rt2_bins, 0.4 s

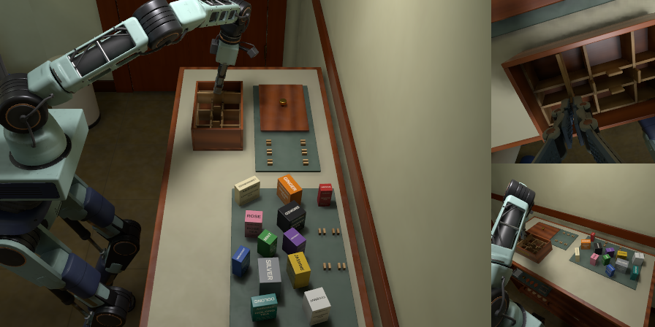R 462 411 118, -22 -1 -98, -2 -100 1, 4. Base. Camera 528 -906 1077, 1 71 -71, 100 -1 1

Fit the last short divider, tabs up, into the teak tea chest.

0 128 128 120 128 128 128 255 128 128 128
